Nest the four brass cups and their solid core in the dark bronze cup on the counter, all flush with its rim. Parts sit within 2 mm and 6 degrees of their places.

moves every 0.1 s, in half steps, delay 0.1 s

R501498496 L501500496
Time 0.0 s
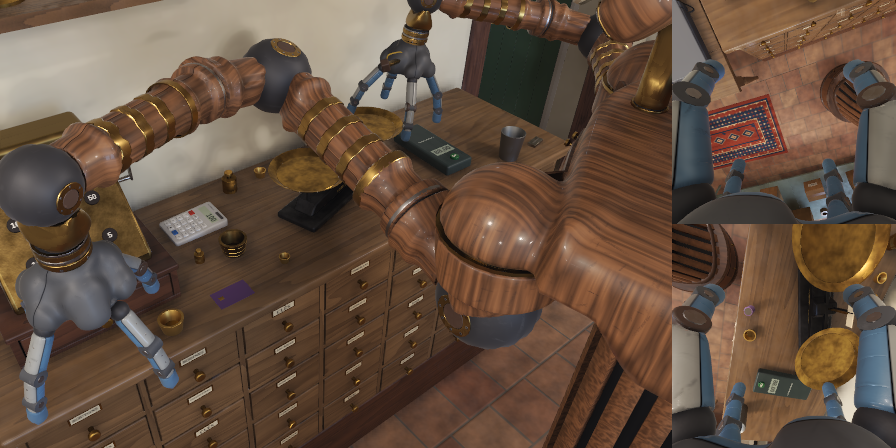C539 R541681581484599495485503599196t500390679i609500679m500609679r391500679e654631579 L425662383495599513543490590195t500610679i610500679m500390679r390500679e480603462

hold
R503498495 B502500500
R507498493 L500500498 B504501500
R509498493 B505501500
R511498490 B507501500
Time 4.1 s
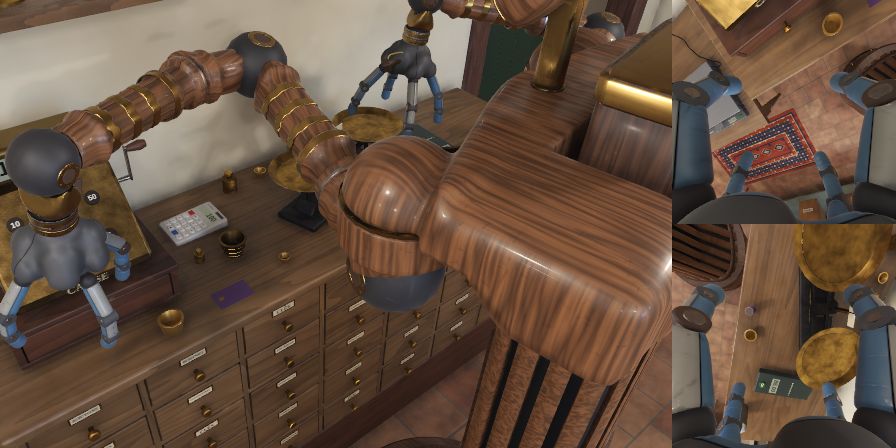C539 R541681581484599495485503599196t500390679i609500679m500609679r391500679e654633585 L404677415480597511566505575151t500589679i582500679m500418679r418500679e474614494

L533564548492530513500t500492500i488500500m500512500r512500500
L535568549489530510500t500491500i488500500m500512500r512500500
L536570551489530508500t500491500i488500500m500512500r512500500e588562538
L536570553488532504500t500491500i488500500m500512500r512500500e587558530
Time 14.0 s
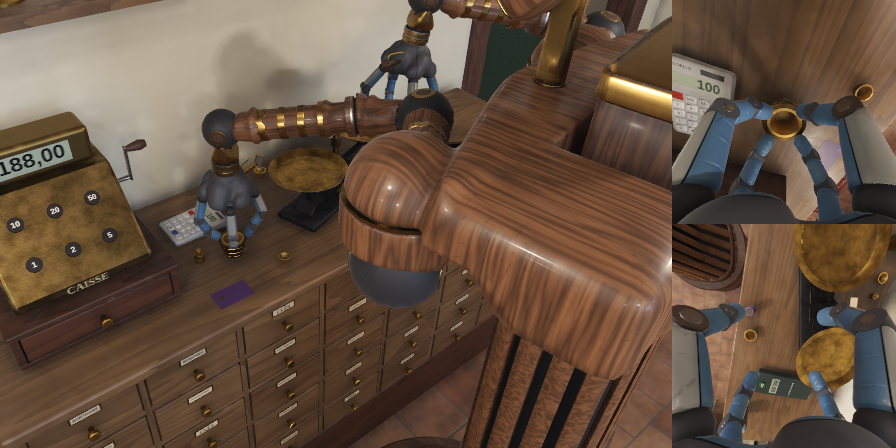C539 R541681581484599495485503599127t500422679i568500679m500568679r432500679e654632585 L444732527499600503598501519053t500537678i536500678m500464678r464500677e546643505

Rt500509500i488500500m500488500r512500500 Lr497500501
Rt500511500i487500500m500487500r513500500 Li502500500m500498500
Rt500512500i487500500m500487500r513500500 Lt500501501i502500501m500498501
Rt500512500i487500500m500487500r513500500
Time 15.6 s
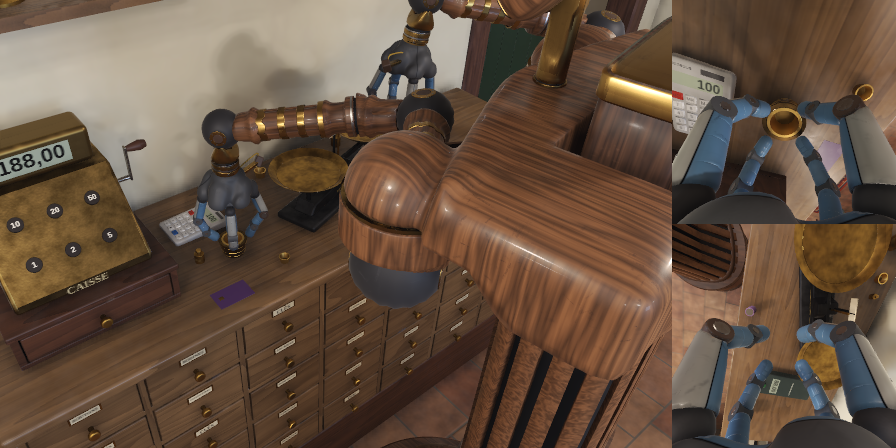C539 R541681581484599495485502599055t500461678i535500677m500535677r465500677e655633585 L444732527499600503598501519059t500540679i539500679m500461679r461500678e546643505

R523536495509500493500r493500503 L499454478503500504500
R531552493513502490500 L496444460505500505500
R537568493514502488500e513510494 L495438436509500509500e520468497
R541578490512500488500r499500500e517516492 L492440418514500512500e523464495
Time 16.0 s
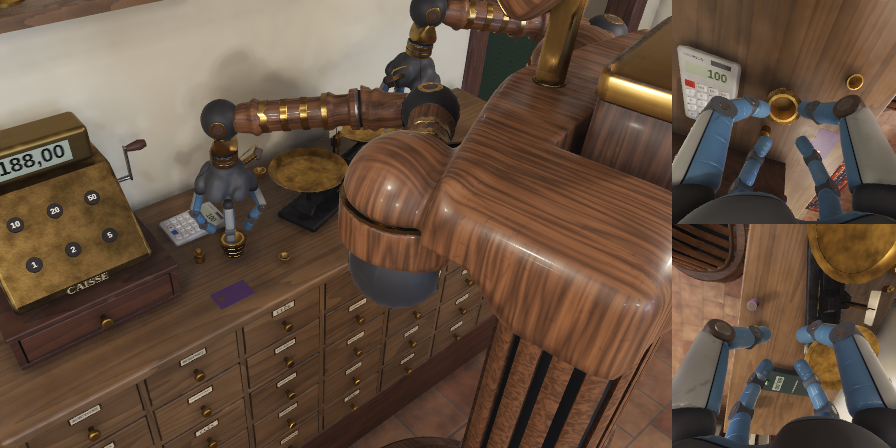C539 R547691580490600502486496599057t500462678i538500679m500538679r462500679e657635584 L443721521495600507598504519059t500540679i539500679m500461679r461500678e550637504

R545582490506500489500 L491442410514500514500
R549582491501500492500 L493446406514498512500
R552582495497500492500 L493446406512498512500
R551580493493500495500e542542470 L493446406510500511500e498474500
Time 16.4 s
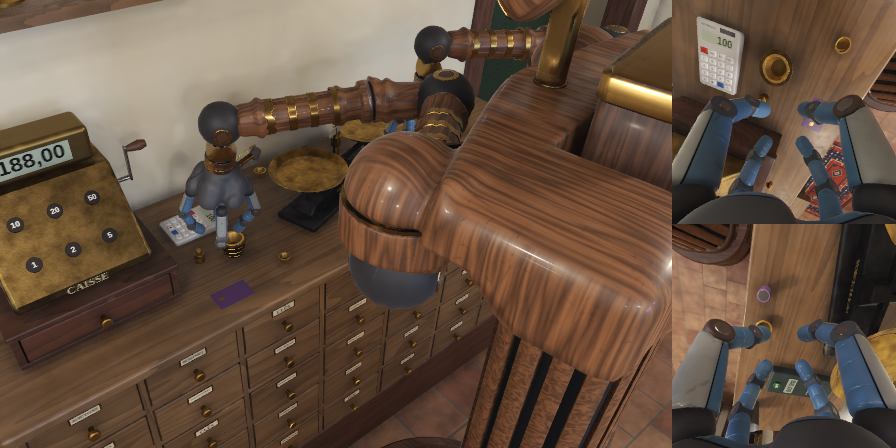C539 R558710579498600506485494599058t500461679i539500679m500539679r462500679e664643579 L441709502485597518597511520059t500540679i539500679m500461679r461500678e554631503

R548580493492500497500e542542468 L493444408507500509500e486468502
R536574495e531542473 L493442410e477464505
R521562495498500498500e518538481 L493440412
R510546497e505526491 L492438414496500499500
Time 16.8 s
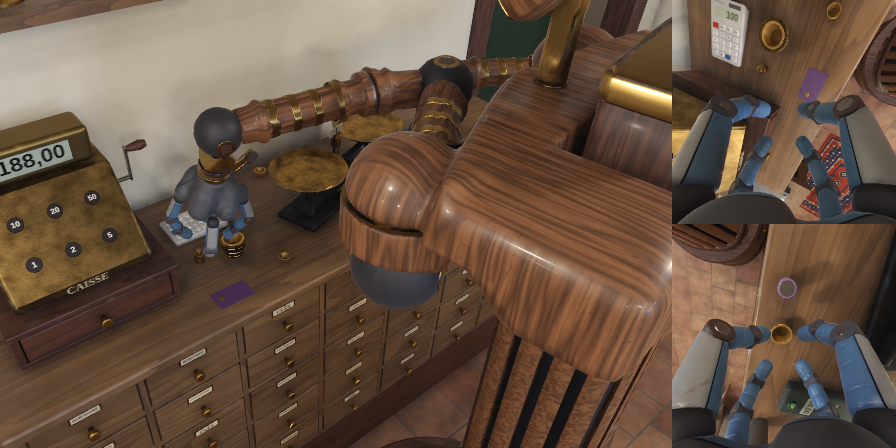C539 R567728578500600501485499599058t500461679i539500679m500539679r462500679e671652573 L440696482480595523597516521059t500540679i539500679m500461679r461500678e549622504

R502530498 L492436416489500495500
R499514496 L494436416484498490500
L494438418482498486500
L493444424482498486500
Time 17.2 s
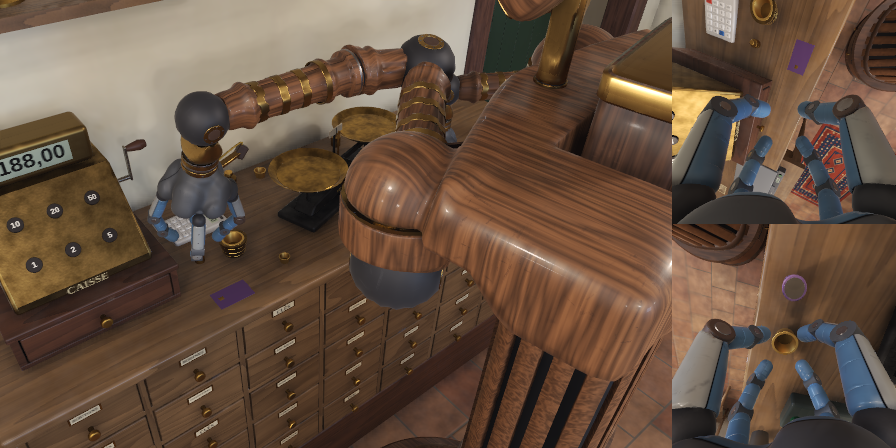C539 R568734578500600500485500599058t500461679i539500679m500539679r462500679e671655573 L438682464483597516597513520059t500540679i539500679m500461679r461500678e538614504

R502498498 L493454434484500490500e455474498
L495468450489500494500e471480498
L497480468e484488498
L499488480496498499500
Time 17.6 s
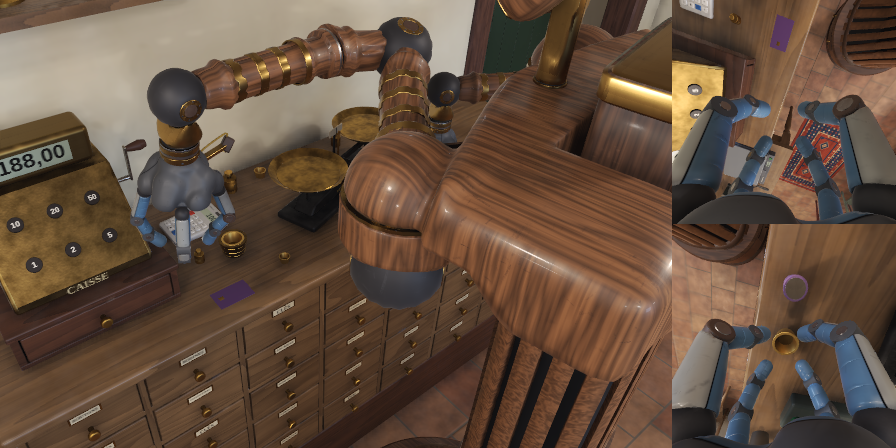C539 R568734578500600500485500599058t500461679i539500679m500539679r462500679e671655572 L438674452489599508598509519059t500540679i539500679m500461679r461500678e530608504

hold
hold
hold
R498504498
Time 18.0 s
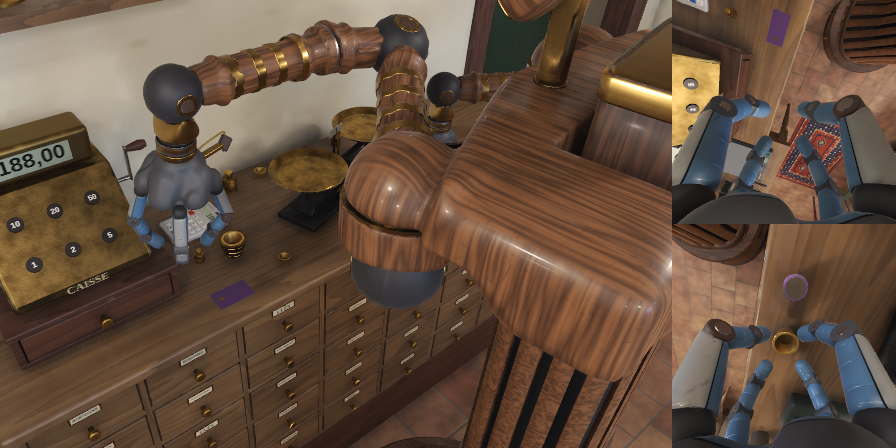C539 R568734578500600500485500599058t500461679i539500679m500539679r462500679e671655572 L437673450490599506598509520059t500540679i539500679m500461679r461500678e530608504

R498510498
R498516498
R498520498t500502500i497500500m500497500r503500500
R500516498t500508500i491500500m500491500r508500500
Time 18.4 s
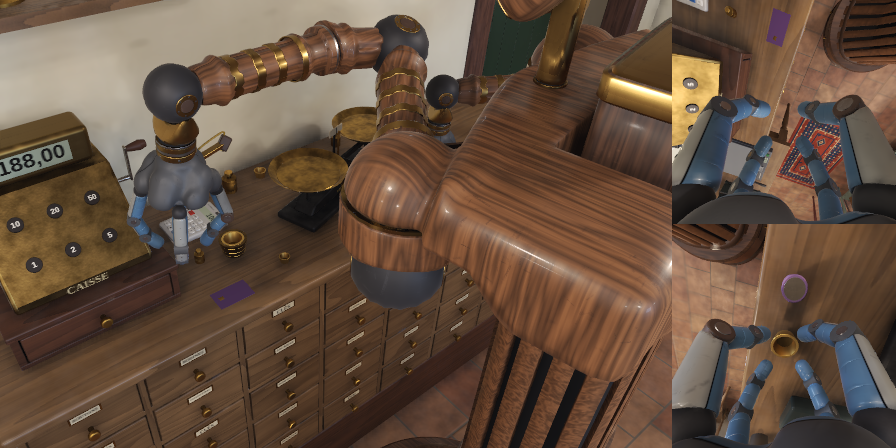C539 R567737578500600500485500599058t500461679i539500679m500539679r462500679e670657572 L437673450490599506598509520059t500540679i539500679m500461679r461500678e530608504

R502510498t500509500i492500500m500492500r508500500
Rt500503499i494500498m500494498r505500498
R499498496t500501500i498500500m500498500r502500500
Ri499500500
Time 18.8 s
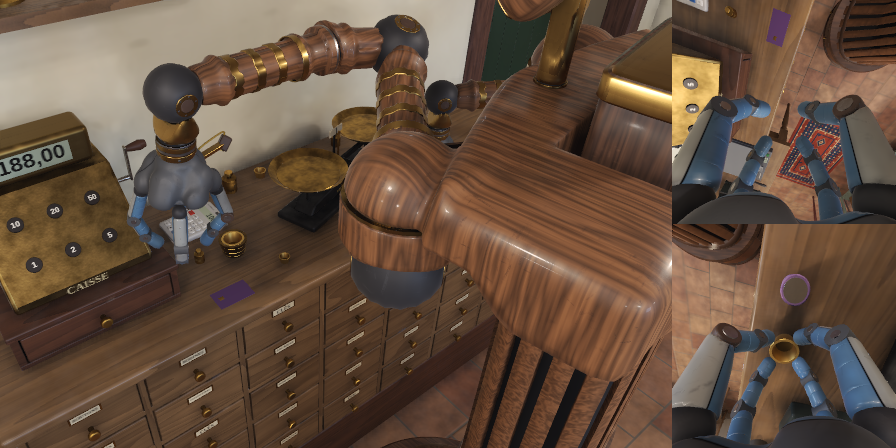C539 R567739578500600500485500599042t500469678i531500678m500530678r469500678e671658572 L437673450490599506598509520059t500540679i539500679m500461679r461500678e530608504

Rt500503500i495500499m500495499r504500499
R500498498498500500500t500506498i491500496m500490496r509500496
Rt500508497i489500495m500488495r512500495
Rm500490495
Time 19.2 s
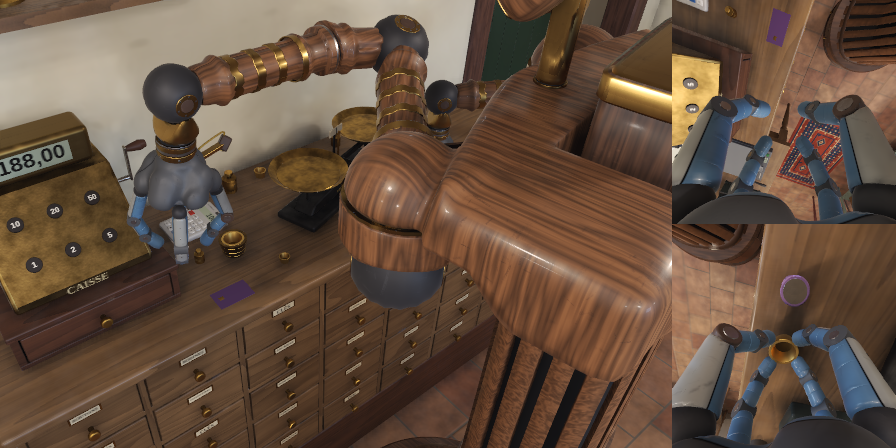C539 R567739578500600499485501599038t500471678i528500678m500528678r471500678e670658572 L437673450490599506598509520059t500540679i539500679m500461679r461500678e530608504

Rr510500496
R501496496
R501488496
R499478496
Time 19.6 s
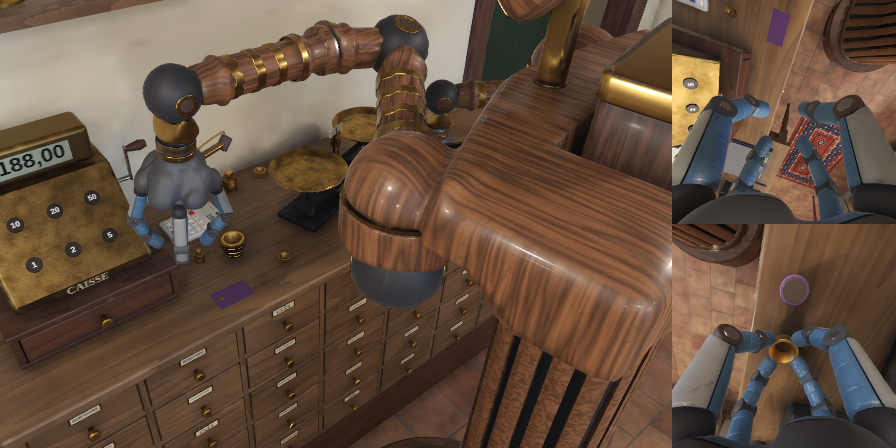C539 R567739578500600499485501599037t500471678i528500678m500528678r471500678e671658572 L437673450490599506598509520059t500540679i539500679m500461679r461500678e530608504

R493462493502500502500
R484446486e490476514
R468432476503500504500e475468524
R455428468505500505500
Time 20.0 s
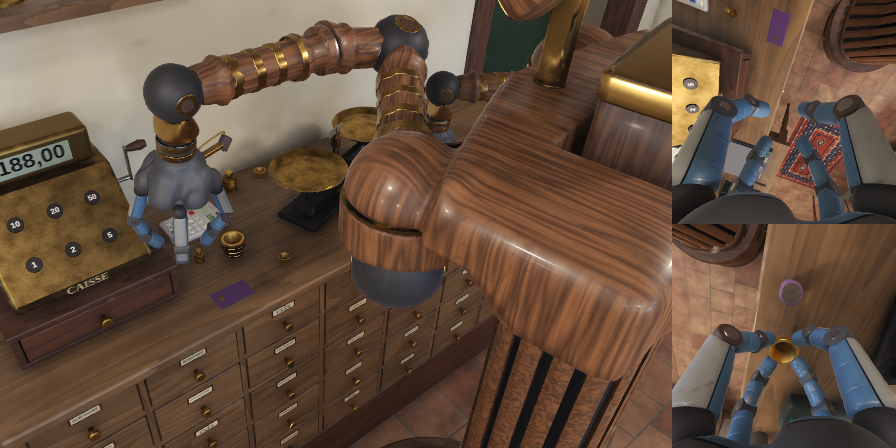C539 R565730577499600501485499599037t500471678i528500678m500528678r471500678e668652575 L438673450490599506598509520059t500540679i539500679m500461679r461500678e530608504

R444430460505500507500
R435436455505500509500
R428442452507500509500e438486543
R426450450508500511500e423484541
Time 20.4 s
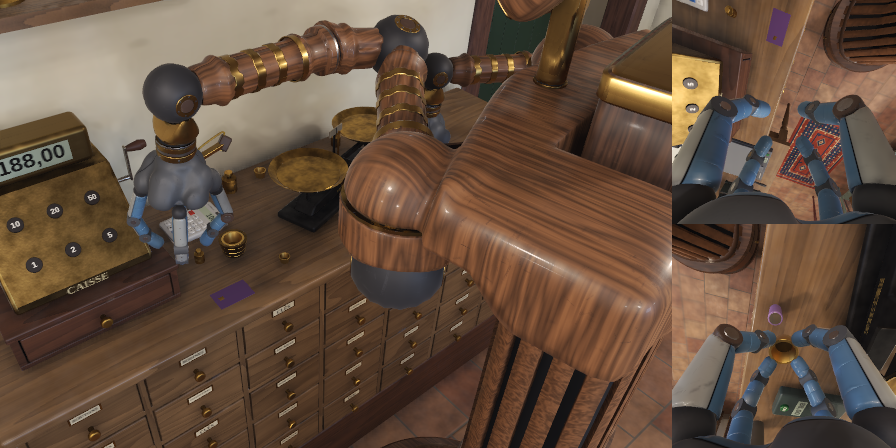C539 R551715568493600505486494599037t500471678i528500678m500528678r471500678e656648583 L437673450490599506598509520059t500540679i539500679m500461679r461500678e530609504

R422456449508500511500e417486542
R420458449506500511500e409490539
R418464449505500509500e402492538 L499500496
R416468449505500509500e394488533
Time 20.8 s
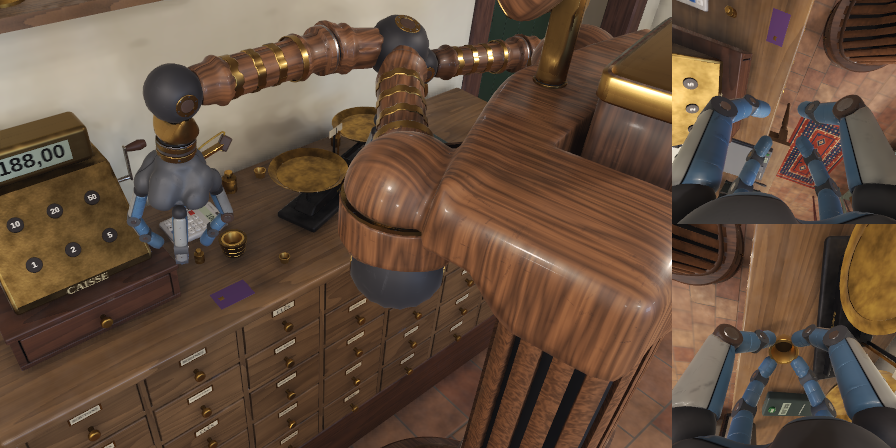C539 R533706558485598511487487598037t500471678i528500678m500528678r471500678e635645593 L437673450490599506598509520059t500540679i539500679m500461679r461500678e530608504

R414472450505500509500
R414474452505500509500
R412478452505498507500
R410484452503498506500e381488505
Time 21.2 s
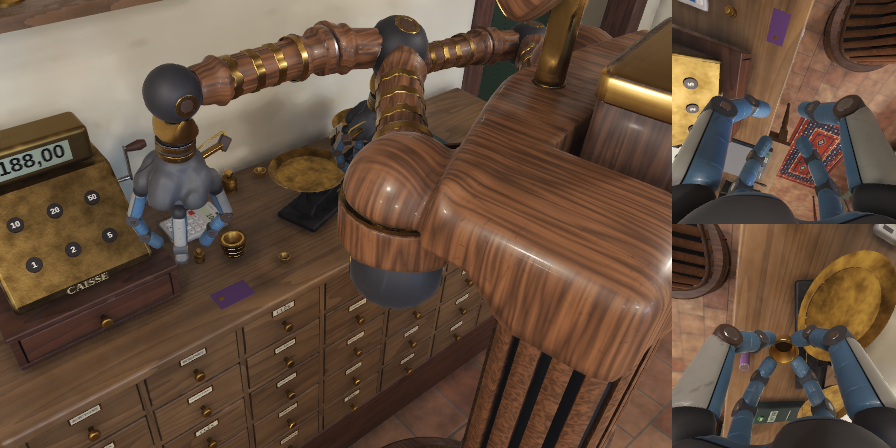C539 R514700548480597515488482598037t500471678i528500678m500528678r471500678e608642598 L437673450490599506598509520059t500540679i539500679m500461679r461500678e530608504

R409488455e382488497
R407492457e385492490
R406498461500500500500t500507497m500492497e391498485
R406502463497500496500e396502481
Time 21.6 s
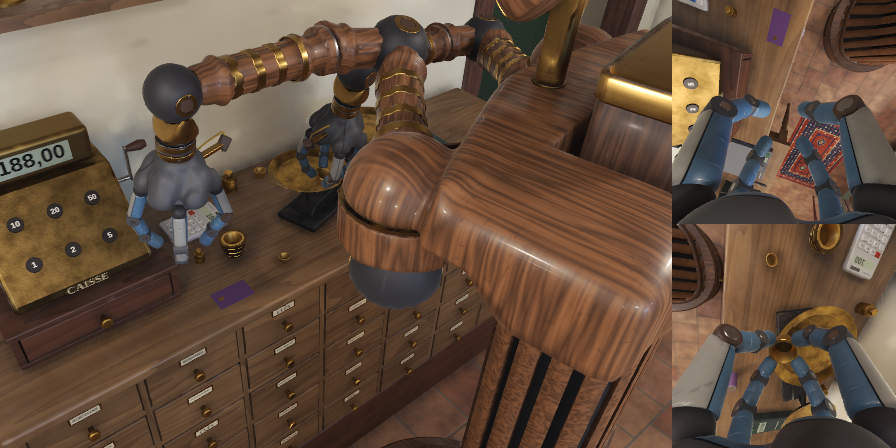C539 R493698539479597515488482598037t500471678i528500678m500528678r471500678e582639596 L437673450490599506598509520059t500540679i539500679m500461679r461500678e530608504

R406508465495500495500e397506472
R404514467495500493500e403512470
R405522471493500491500e408516465
R406530475493500491500e414516462
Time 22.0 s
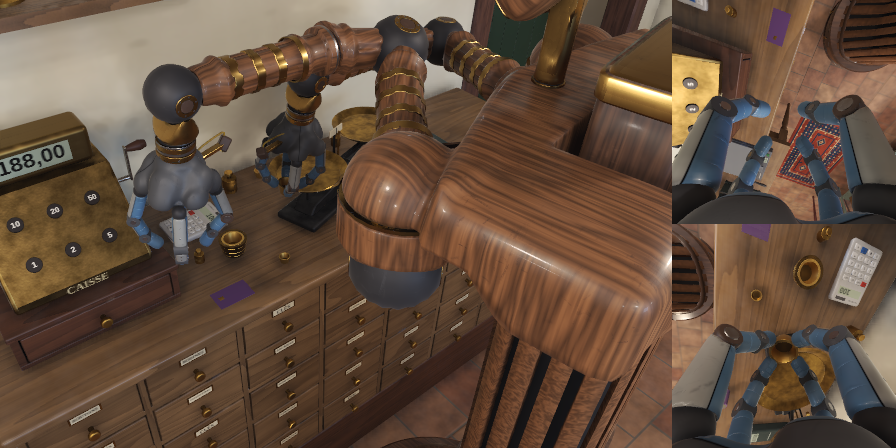C539 R472701532485598512487486598038t500471678i528500678m500528678r471500678e559641589 L437673450490599506598509520059t500540679i539500679m500461679r461500678e530608504

R410540479490500489500e419524459
R415550484490498487500e425532456
R424560489490498489500e435536457
R438568493493500491500e448538461
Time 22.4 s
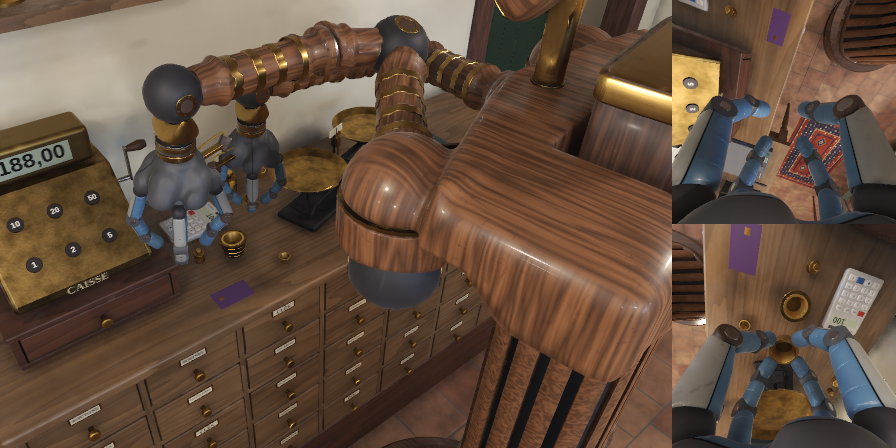C539 R452711528496600504486495599038t500471678i528500678m500528678r471500678e541646579 L437673450490599506598509520059t500540679i539500679m500461679r461500678e530608504

R459566496495500495500e465538471
R478556499498500498500e483534482
R490540499e493522491
R498522500
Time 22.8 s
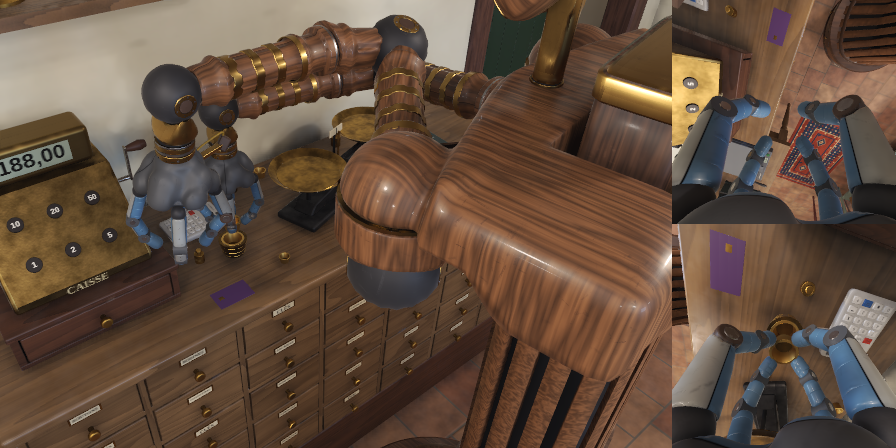C539 R444725527501600500486500599038t500471678i528500678m500528678r471500678e536653575 L437673450490599506598509520059t500540679i539500679m500461679r461500678e530608504

R502510500
hold
R502498500i490501496m499491496
hold
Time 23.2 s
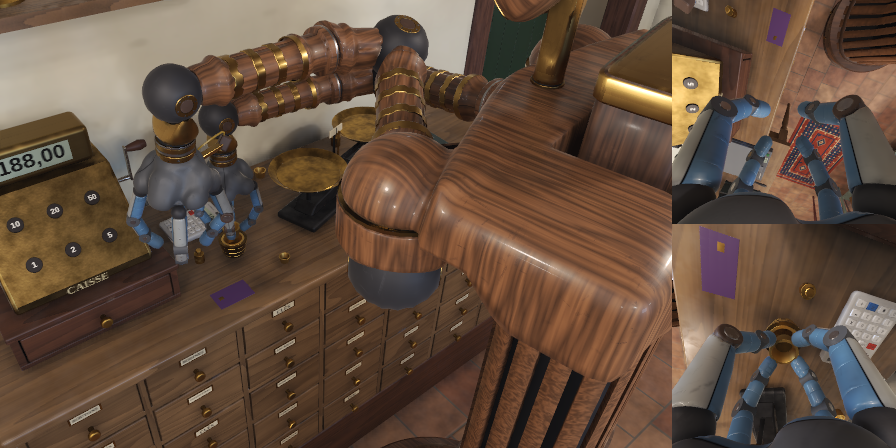C539 R444727527500600501486499599038t500471678i528500678m500528678r471500678e536654575 L437673450490599506598509520059t500540679i539500679m500461679r461500678e530608504

hold
hold
hold
R502498500
hold
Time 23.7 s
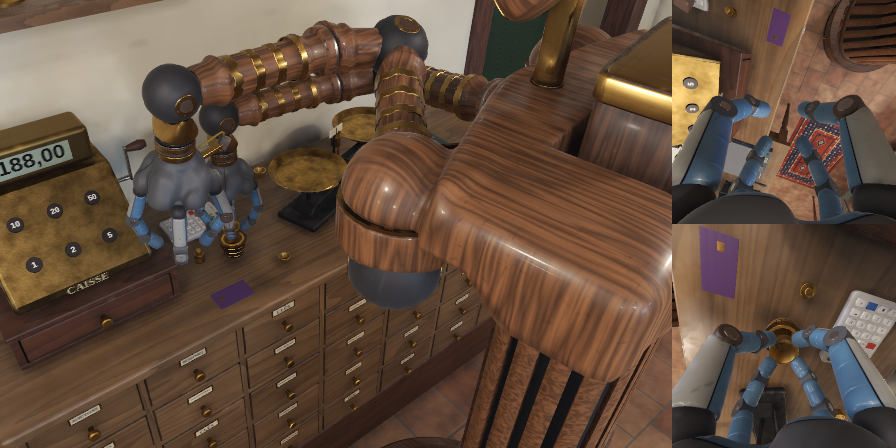C539 R444727527500600501486499599037t500471678i528500678m500528678r471500678e536654575 L437673450490599506598509520059t500540679i539500679m500461679r461500678e530608504

hold
hold
R501504496
R503510493498500498500
R503518493
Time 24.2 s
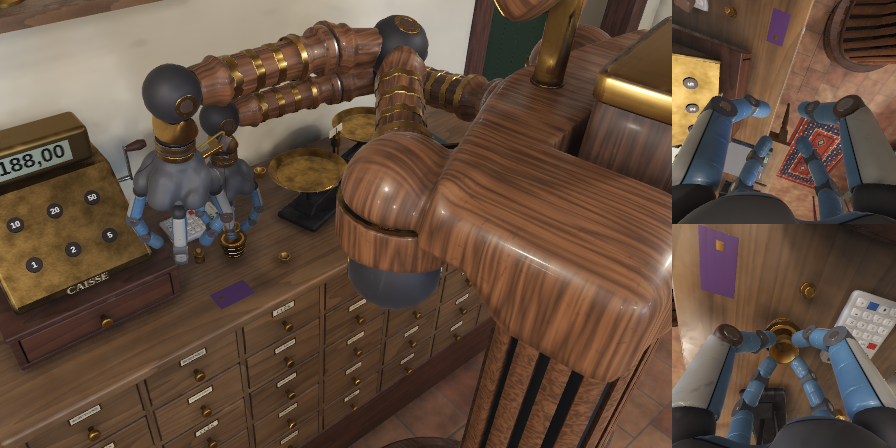C539 R444728527500600500486500599037t500471678i528501678m500528678r471500678e536655575 L437673450490599506598509520059t500540679i539500679m500461679r461500678e530608504

R501520496
R502516498
R502510498t500505498i493500497m500493497r507500497
Rt500502499i498500499m500498499r502500499
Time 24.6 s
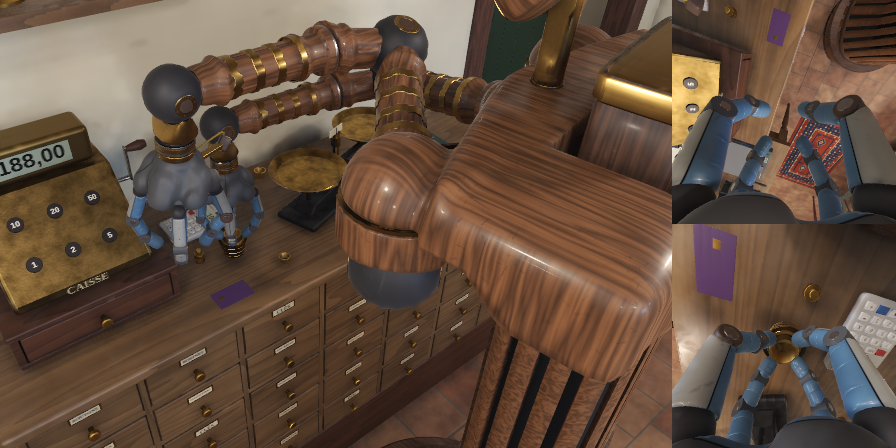C539 R444732527501600500486500599037t500471678i528500678m500528678r471500678e537657574 L437673450490599506598509520059t500540679i539500679m500461679r461500678e530608504

R501500496t500499500i501500500m500501500r499500500
Rt500499500i501500500m500501500r499500500
R500502498t500498500i502500500m500502500r498500500
Rt500497500i503500500m500503500r498500500
Rr498500500
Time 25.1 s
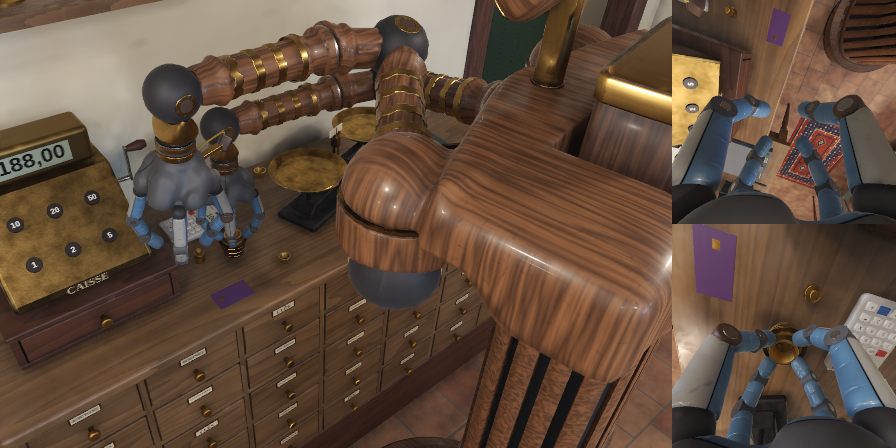C539 R444732527500600500486501599041t500470678i530500678m500530678r469500678e536657574 L437673450490599506598509520059t500540679i539500679m500461679r461500678e530608504

Rt500497500i503500500m500503500r498500500
Rm500503501r497500500
R502500498t500499500i503500501m500503501
Rt500501500
Rm500503501r499500500
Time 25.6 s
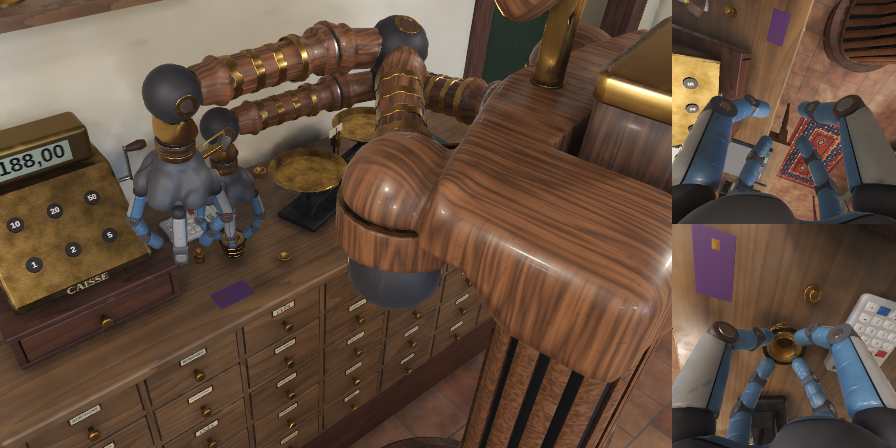C539 R444732527500600500486500599045t500468678i532500678m500532678r466500678e536657574 L437673450490599506598509520059t500540679i539500679m500461679r461500678e530608504

Rr501500500
hold
R502492500m500503501
R500482502
R499466508503500504500m500501501e501476506
R497452521503502506500t500499500r499500500
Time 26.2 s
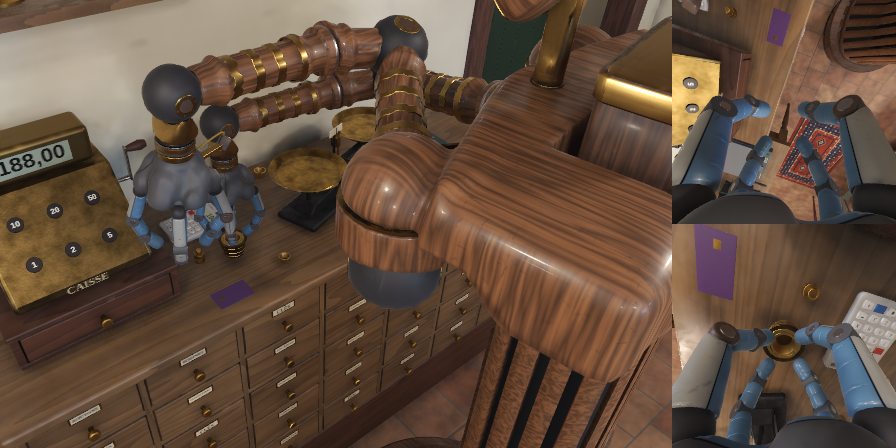C539 R444729528499600500486500599048t500468678i533500678m500535679r467500678e537655575 L437673450490599506598509520059t500540679i539500679m500461679r461500678e530608504

R494442541506504511500t500498501r499500501
R490442560508506517500
R488448574509506521500
R486456583512508525500e547480532
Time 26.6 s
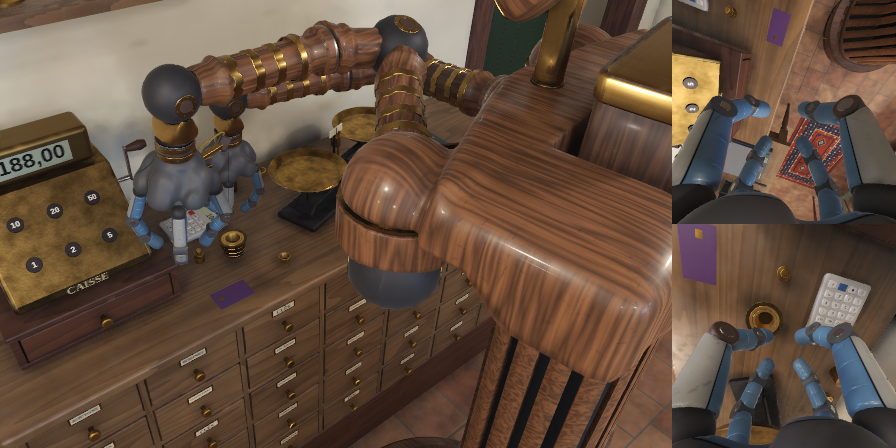C539 R441717541488599506490493599050t500466679i534500678m500535679r466500679e544649581 L437673450490599506598509520059t500540679i539500679m500461679r461500678e530608504

R486464587512508527500e551486531
R487470591512510527500e553494529
R491482592509510521500e550500525
R497492593504510516500e543504520
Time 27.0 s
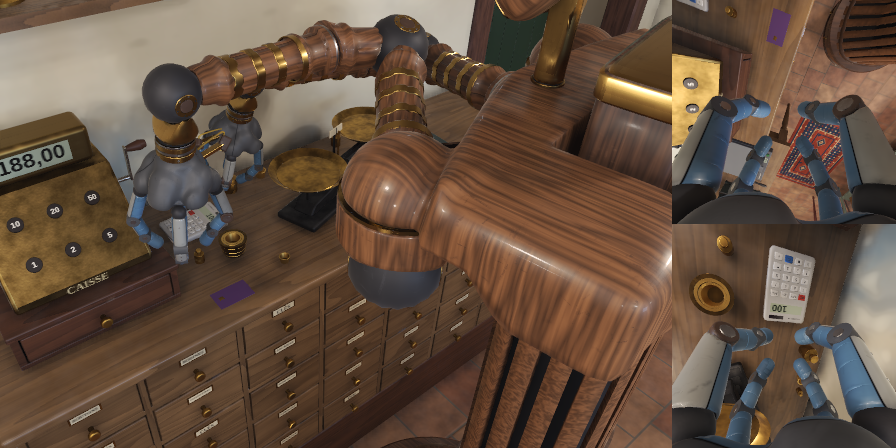C539 R438710562471594515499484599050t500466679i534500678m500535679r466500679e556646587 L437673450490599506598509520059t500540679i539500679m500461679r461500678e530608504

R507502594499510504500
R518510594495510493500
R523520592492510485500e504504501
R529528587491508481500e498504498
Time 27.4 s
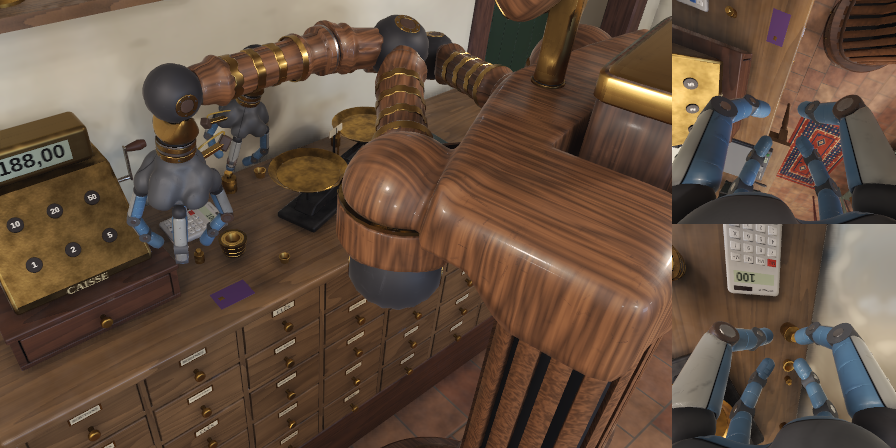C539 R442713583476596513506488599050t500466679i534500678m500535679r466500679e562648590 L437673450490599506598509520059t500540679i539500679m500461679r461500678e530608504

R532534580491508481500e489508495
R533542576491508481500e487510494
R532550570493506483500e480516491
R529554561496504484500e482522488
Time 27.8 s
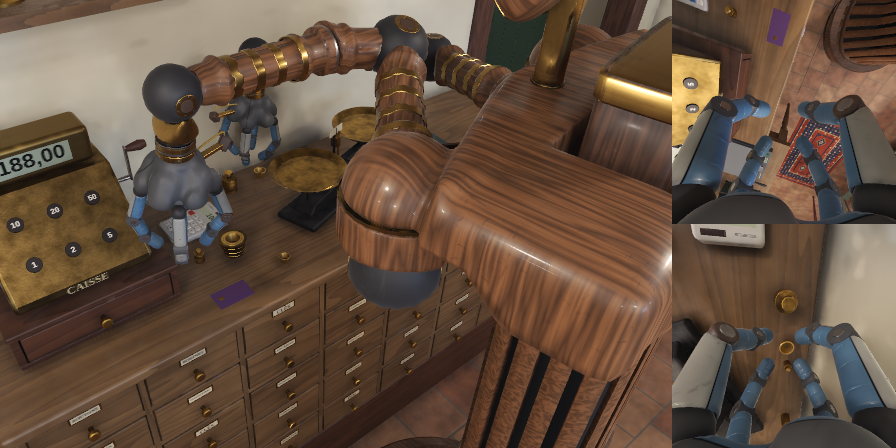C539 R449723601490599507510494599050t500466679i534500678m500535679r466500679e561650589 L437673450490599506598509520059t500540679i539500679m500461679r461500678e530608504

R522554541499502490500e484524490
R514548524499502494500e486524490
R508534511e489518492
R502522502
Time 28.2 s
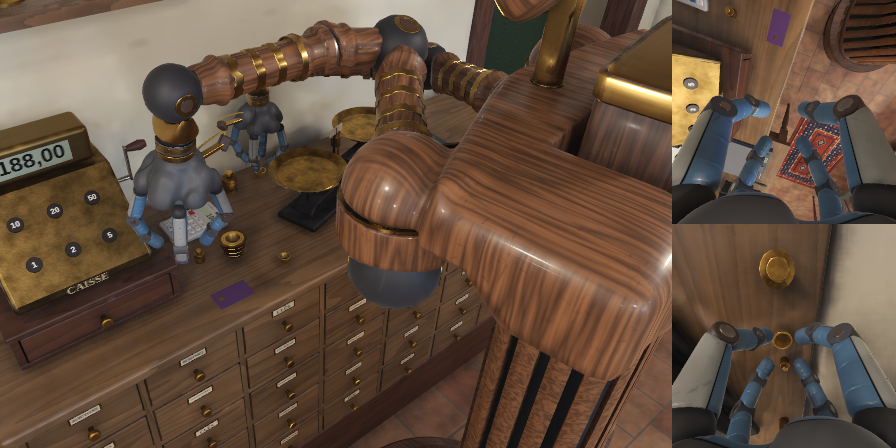C539 R453734608496600505511496599050t500466679i534500678m500535679r466500679e559654588 L437673450490599506598509520059t500540679i539500679m500461679r461500678e530608504

hold
R499500496
hold
hold
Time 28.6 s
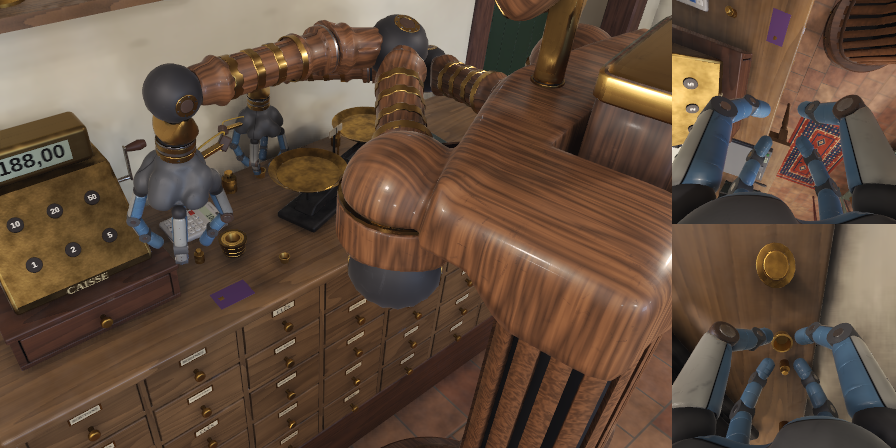C539 R453735608496600505511495599050t500466679i534500678m500535679r466500679e559655587 L437673450490599506598509520059t500540679i539500679m500461679r461500678e530608504

hold
hold
hold
R499496496
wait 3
R501504496
R503510495500502500500
R503518495
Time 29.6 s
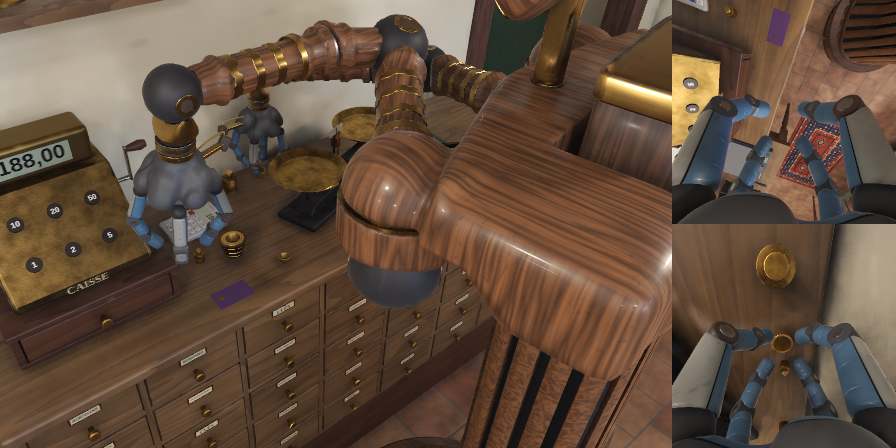C539 R453736608496600505511495599050t500466679i534500678m500535679r466500679e559656587 L437673450490599506598509520059t500540679i539500679m500461679r461500678e530608504

R501522496t500503500i498500501m500496500r503500500
R499518496t500509500i493500501m500491500r508500500
R499510496t500507500i494500500m500494499r505500500
Rt500504498i493500497m500493497r506500497
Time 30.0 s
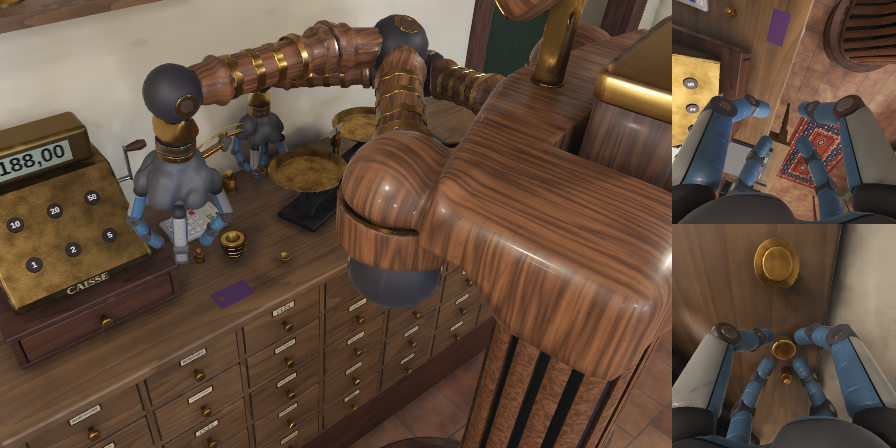C539 R453741608496600505512495599038t500472679i530500680m500529679r471500679e559658587 L437673450490599506598509520059t500540679i539500679m500461679r461500678e530608504

R502498498t500502500i497500500m500497500r502500500
Rt500504501i496500501m500497501r504500501
Rt500503501m500497501r502500501
Rt500501499i498500499m500499499r500500499
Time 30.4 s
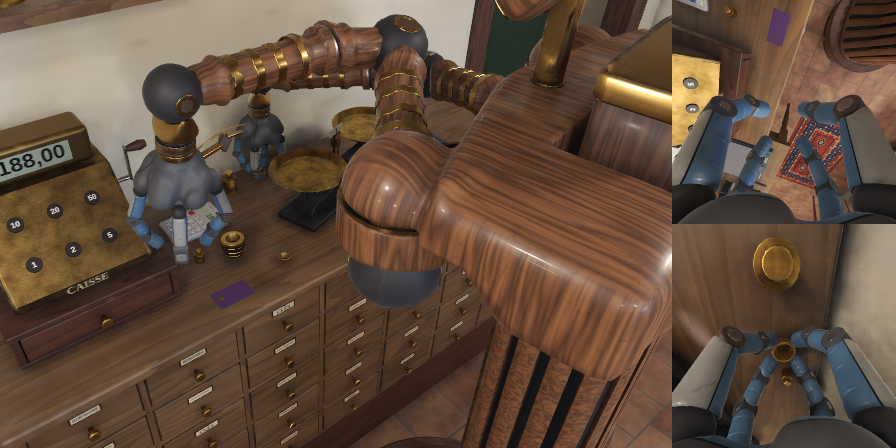C539 R453741608496600505512495599031t500475680i526500680m500526679r474500679e559658587 L437673450490599506598509520059t500540679i539500679m500461679r461500678e530608504

Rt500503498i495500497m500494497r504500498
Rt500506497i491500495m500490495r508500496
Rt500505497i493500496m501493496r507500497
Ri494500497
